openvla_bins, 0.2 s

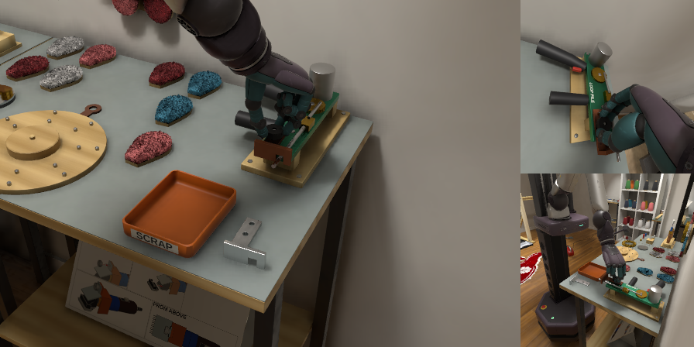R 19 -67 827, -5 80 60, 84 -29 46, 18, tips 16 30 124, 23 63 125, 6 64 125, -10 41 57, -22 41 52. Base. Camera 519, 4 -80 -60

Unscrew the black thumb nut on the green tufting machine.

127 127 128 130 81 92 8 128 128 128 128 128 128 128 128 128 127 129 127 128 129 127 128 128 128
